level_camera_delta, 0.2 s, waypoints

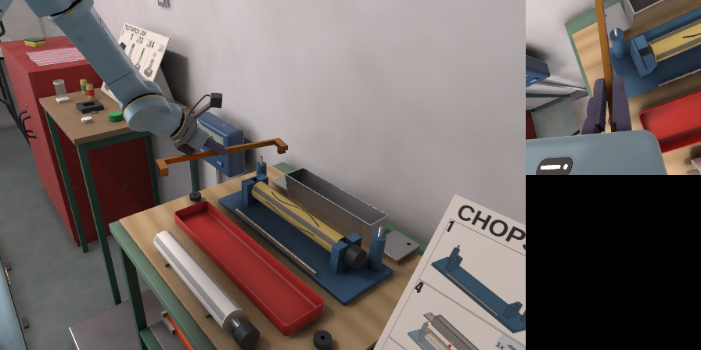R -91 388 811, 71 63 31, 41 -1 -91, 8. Base. Camera 533, 0 49 87, 100 -1 0

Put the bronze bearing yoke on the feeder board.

R481530513501483500492
